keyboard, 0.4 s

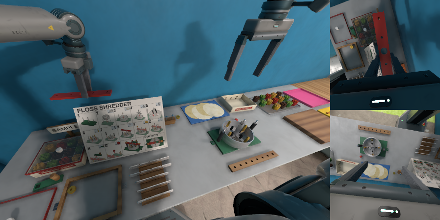R 302 180 407, 0 100 0, -96 0 -28, 128. L -366 283 441, -21 98 -2, -13 0 99, 39. Base. Camera 599, 0 67 75, 100 0 0

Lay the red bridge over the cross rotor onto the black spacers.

L> x10 B -21 -109 0.0
